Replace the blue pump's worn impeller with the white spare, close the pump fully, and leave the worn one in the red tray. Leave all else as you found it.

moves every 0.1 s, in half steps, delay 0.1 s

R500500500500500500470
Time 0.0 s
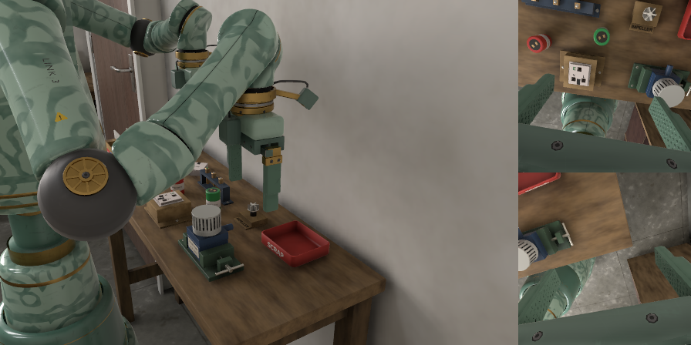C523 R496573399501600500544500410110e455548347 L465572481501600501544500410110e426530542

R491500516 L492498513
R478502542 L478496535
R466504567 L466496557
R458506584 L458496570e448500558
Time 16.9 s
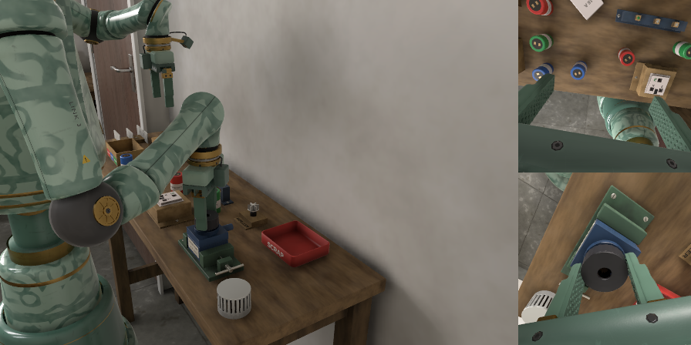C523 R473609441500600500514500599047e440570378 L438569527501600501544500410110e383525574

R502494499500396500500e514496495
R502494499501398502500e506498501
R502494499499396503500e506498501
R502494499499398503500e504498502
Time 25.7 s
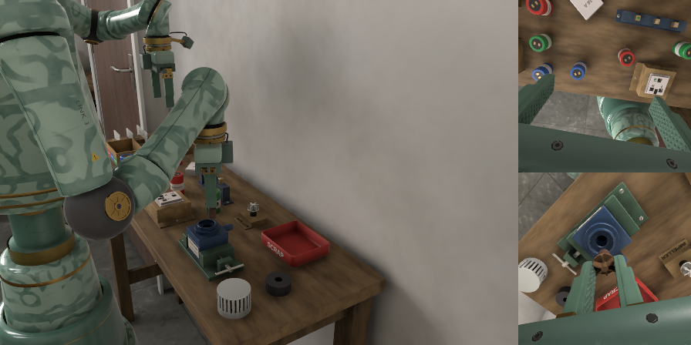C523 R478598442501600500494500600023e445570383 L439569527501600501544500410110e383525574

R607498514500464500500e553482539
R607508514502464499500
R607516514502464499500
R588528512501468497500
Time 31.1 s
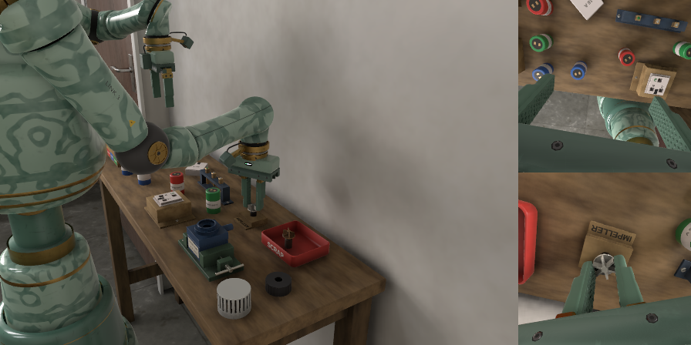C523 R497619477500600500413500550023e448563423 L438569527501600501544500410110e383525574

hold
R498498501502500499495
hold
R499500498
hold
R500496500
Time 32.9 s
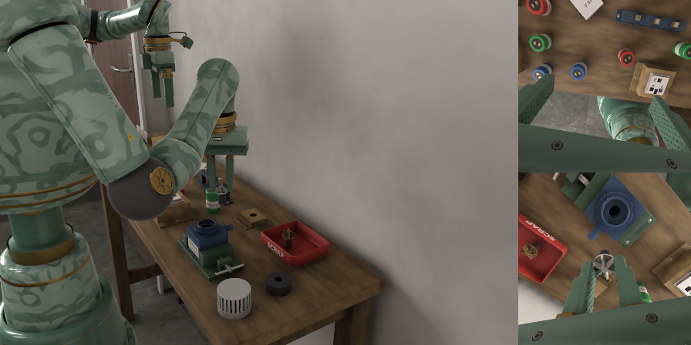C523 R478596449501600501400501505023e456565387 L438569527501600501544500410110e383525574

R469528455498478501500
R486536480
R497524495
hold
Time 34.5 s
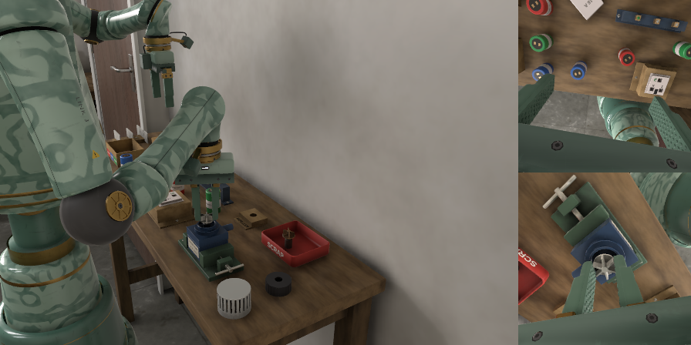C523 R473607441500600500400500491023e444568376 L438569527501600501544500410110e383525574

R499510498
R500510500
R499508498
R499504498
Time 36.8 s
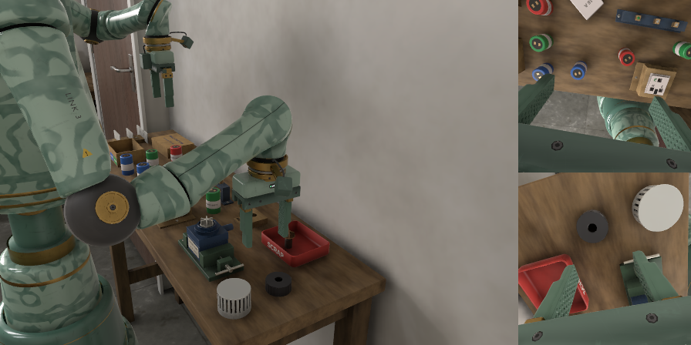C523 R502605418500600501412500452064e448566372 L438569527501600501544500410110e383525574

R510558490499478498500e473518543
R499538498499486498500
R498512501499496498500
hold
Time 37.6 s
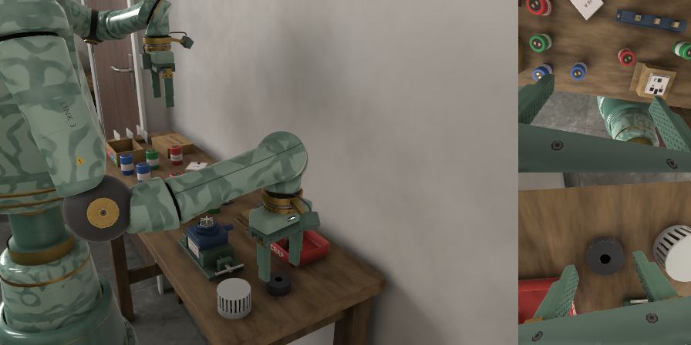C523 R508620413500600500424500435064e443570381 L438569527501600501544500410110e383525574

R498528501
R498516501
hold
hold
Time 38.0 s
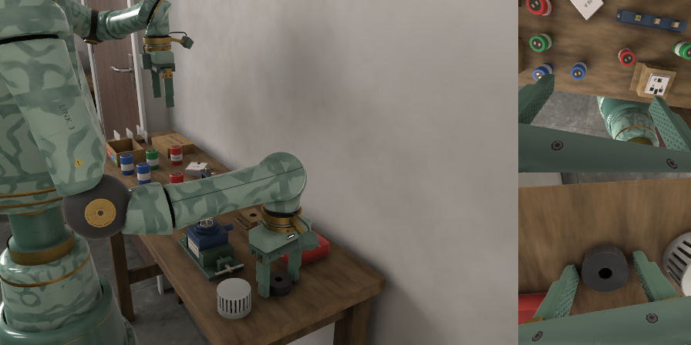C523 R508627413500600500424500435064e441571384 L438569527501600501544500410110e383525574

R500498500500500500476
hold
hold
hold
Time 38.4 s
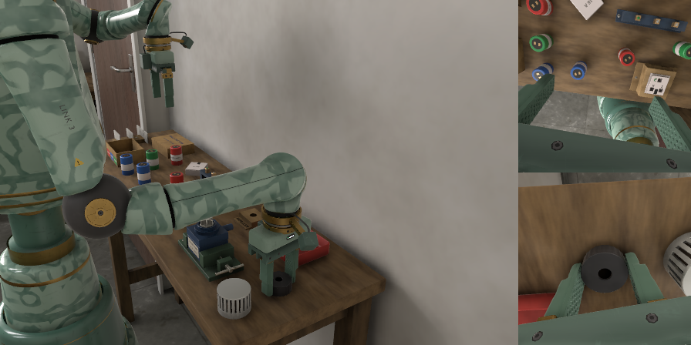C523 R508627413500600500424500435048e441571384 L438569527501600501544500410110e383525574

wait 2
R500478500500500500490
R500454500
R499430498
R495412503500498500500
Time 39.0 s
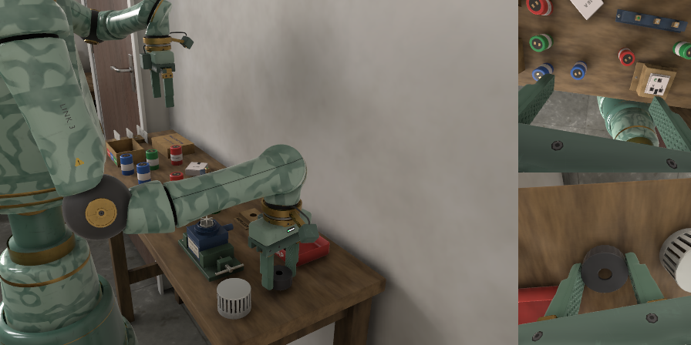C523 R508624413500600500424500435048e442570382 L438569527501600501544500410110e383525574

R474414523500488500500
R449428542499478503500
R426450558499472503500
R413468567501470502500
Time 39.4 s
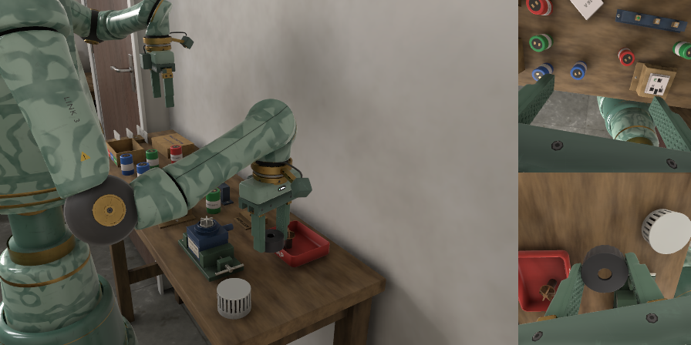C523 R504606416501600500428501430048e447567373 L439569527501600501544500410110e383525574

R408484571501470502500
R409494572501470502500
R415504568501472502500
R429516556501476502500
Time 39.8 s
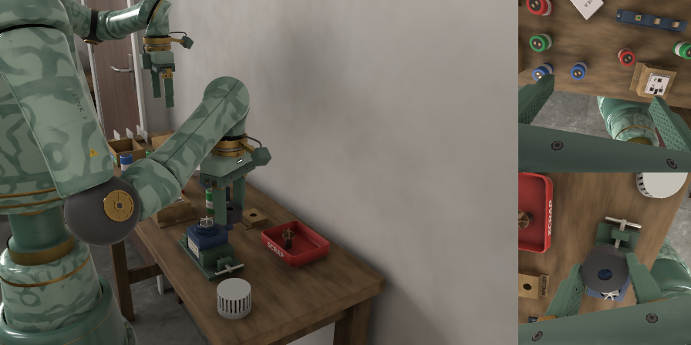C523 R483600433501600499448500415048e447567374 L438569527501600501544500410110e383525574

R455530533501484502500
R484538511
R496526501
hold
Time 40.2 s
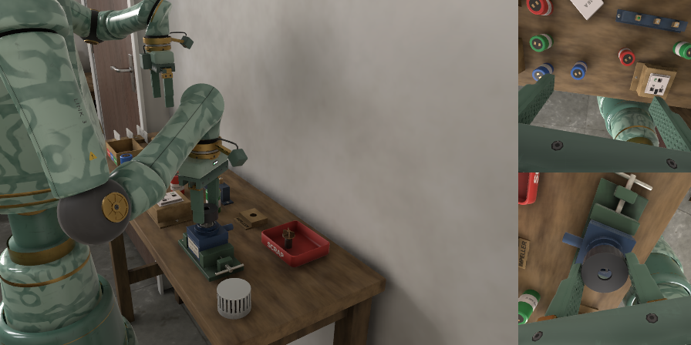C523 R473606441500600500459500409048e442570378 L438569527501600501544500410110e383525574

R500500500
hold
hold
R500504500
R500508500
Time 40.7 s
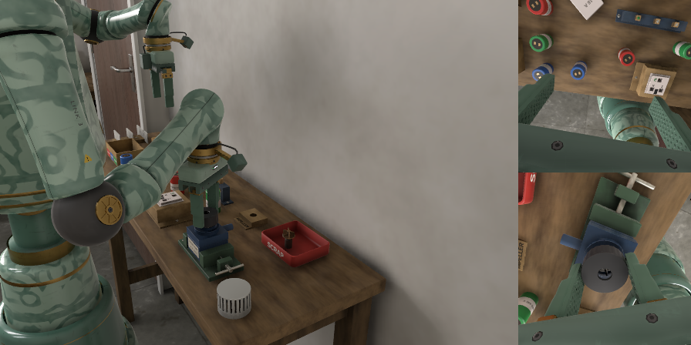C523 R473608441500600500459500409048e441570378 L438569527501600501544500410110e383525574

R500508500
R500506500500504500500
R500504500500522500500
R500504500500544500500
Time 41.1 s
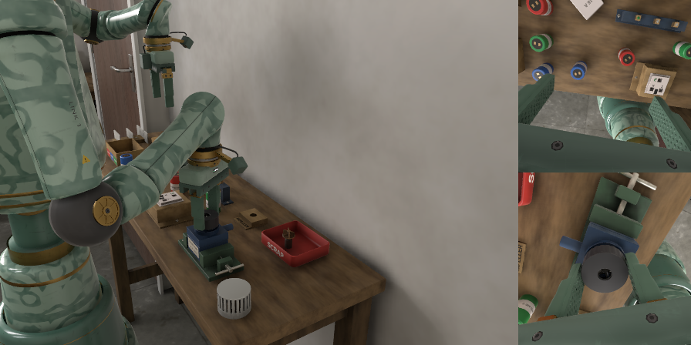C523 R473609441500600500458500409048e439570379 L438569527501600501544500410110e383525574

R498504501500572500500e457514529
R498504501499594498500
R498504501499604498500
R498504501499604498500
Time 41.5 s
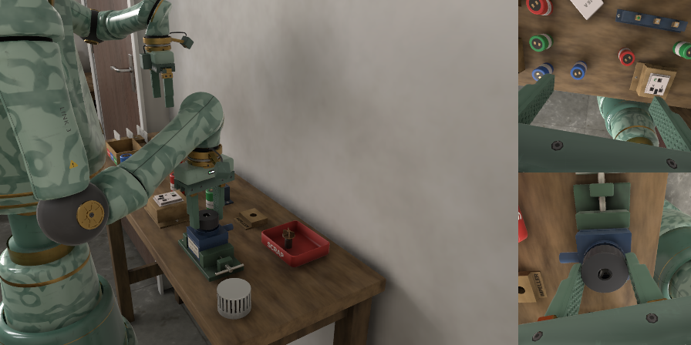C523 R473609441500600500419500442048e432573384 L438569527501600501544500410110e383525574

R499504503499602498500
R499504503500604500500
R498504501500604500500e453500552
R498504501499604498500e475498527
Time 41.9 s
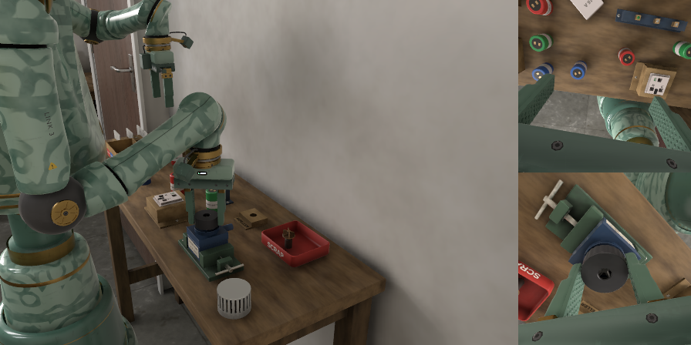C523 R473609441500600500402500517048e420574395 L438569527501600501544500410110e383525574

R498504501497604499500e493500507
R498504501497604499500e498500504
R498504501497606499500e498500504
R498504501497604499500e499500503
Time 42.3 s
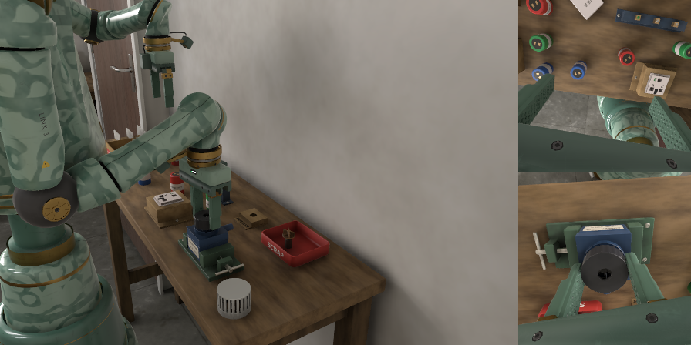C523 R473609441500600501443500582048e417574399 L438569527501600501544500410110e383525574

R498504501497602499500e503500498
R498504501497604499500e503500498
R498504501497606499500e503500501
R498504501498606501500e503500501
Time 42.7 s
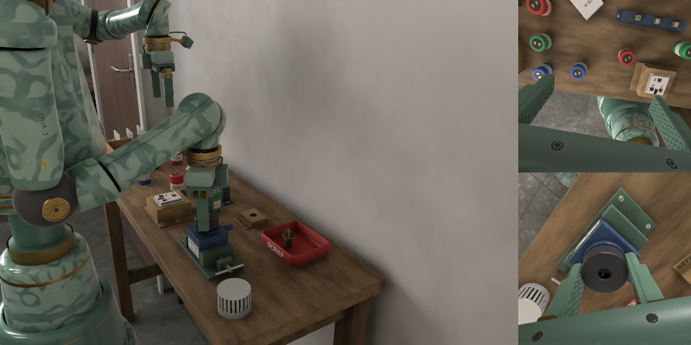C523 R473609441501600501519499598048e417574398 L438569527501600501544500410110e383525574

R498504501498604501500e503500501
R498504501498604501500e501498502
R498504501497604502500e502498503
R498504501497604502500e504500499
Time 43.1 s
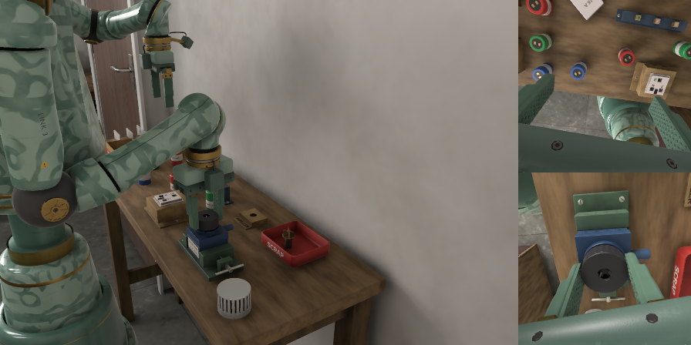C523 R473609441501600501577499563048e417574398 L438569527501600501544500410110e383525574

R498504501498604501500e506502498
R498504501498604501500e504500502
R498504501499602503500e504500502
R498504501499604503500e504500499
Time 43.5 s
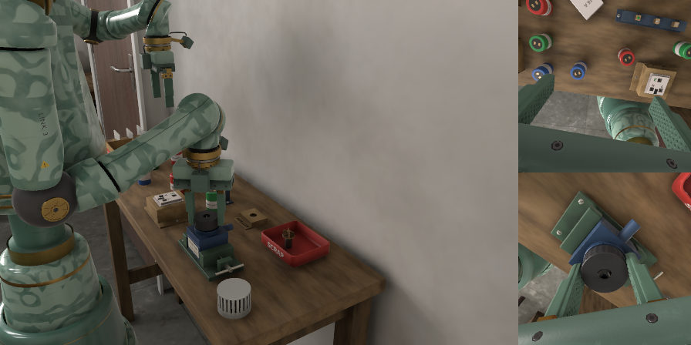C523 R473609441501600500598499480048e417574399 L438569527501600501544500410110e383525574

R498504501499604503500e503500501
R498504501499598503500e501500504
R498504501499560503500
R498504501499522503500
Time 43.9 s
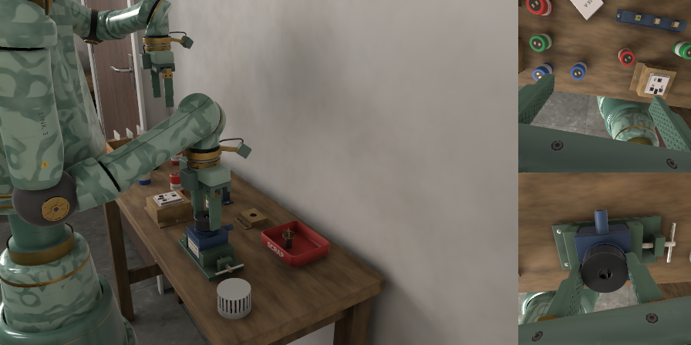C523 R473610441501600500556499417048e417574399 L438569527501600501544500410110e383525574

hold
hold
R500500500500500500500
hold
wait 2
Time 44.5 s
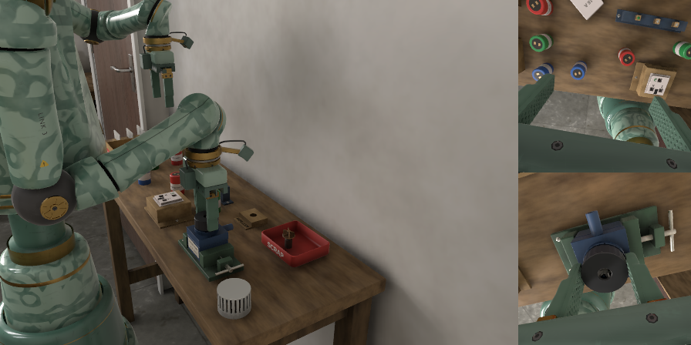C523 R473610441501600500548499412048e416574400 L438569527501600501544500410110e383525574

R500500500500500500511
hold
hold
hold
R500498500500496500500
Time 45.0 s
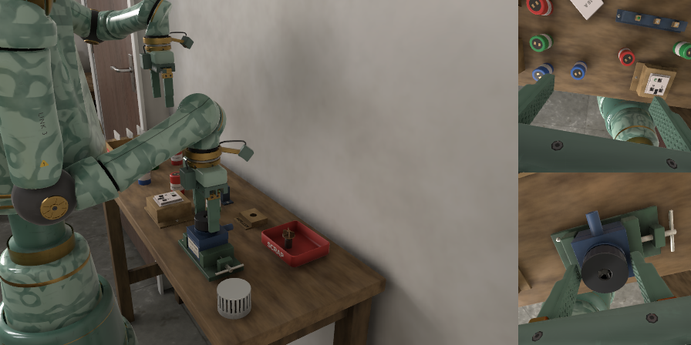C523 R473610441501600500548499412059e416574400 L438569527501600501544500410110e383525574

R500500500501464502500
R498502501499422503500e540502456
R499502498499402503500e552500442
R501500497501398502500e552496445
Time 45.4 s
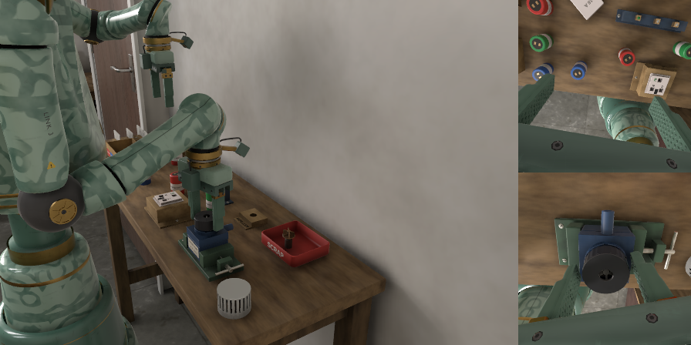C523 R473610441501600500572499430059e420574395 L438569527501600501544500410110e383525574

R500500500501396502500
R500500500501398502500e552490455
R500498500501398502500
R500498500503398501500e550484463
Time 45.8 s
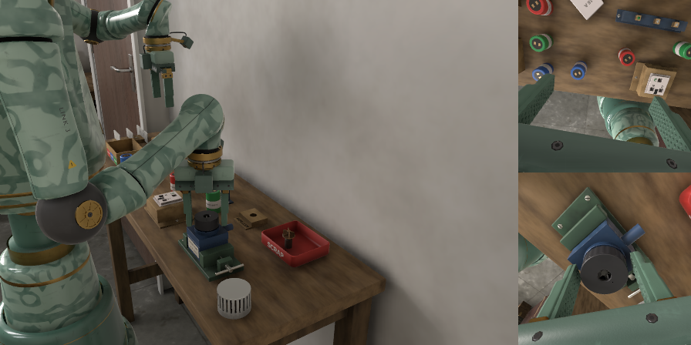C523 R473610441500600499599500512059e432573384 L438569527501600501544500410110e383525574

R499498498503398501500
R499498498500398500500e531488479
R498498501500398500500e513496494
R498498501501398502500e503500498
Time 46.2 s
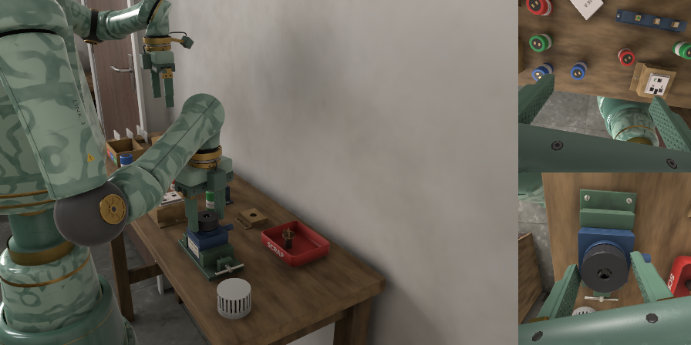C523 R473610441501600500560500580059e442570377 L438569527501600501544500410110e383525574

R500500500501398502500e498500501
R500500500501398502500e500500500
R499498498501396502500e502498499
R499498498500398500500e502498499
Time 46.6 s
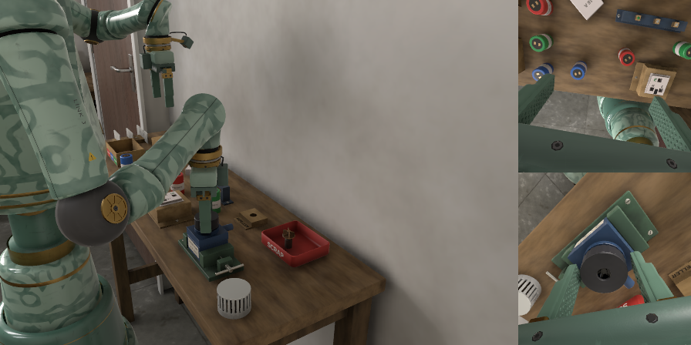C523 R473610441500600500486500599059e443569377 L438569527501600501544500410110e383525574

R500498500500396500500e498500501
R500500500501398502500e500500500
R500500500501396502500e499502498
R500498500502396499500e499502498
